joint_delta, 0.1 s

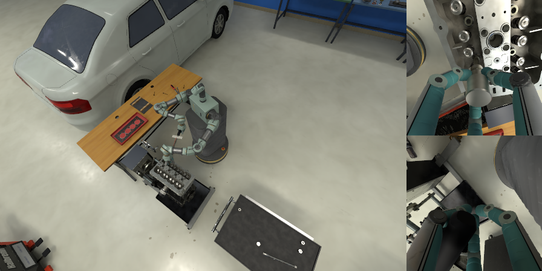R joints 90 17 -99 137 112 -111 30, 333 -54 874, 17 -4 -99, -58 80 -13, 6, tips 0 -13 147, 9 5 147, -9 5 146. L joints 91 28 -82 72 116 -111 -66, 648 197 961, 18 3 -98, 80 57 16, 15, tips 0 21 146, 11 -6 145, -13 -5 145. Torso joints 322. Base. Camera 649 962 2515, -25 -43 -87, -78 62 -9

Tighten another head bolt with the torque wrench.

R509478491502504499525494t500518493i500500499m500500500 L500501501500500500498511t501465477i472528469m529519475 B500500500
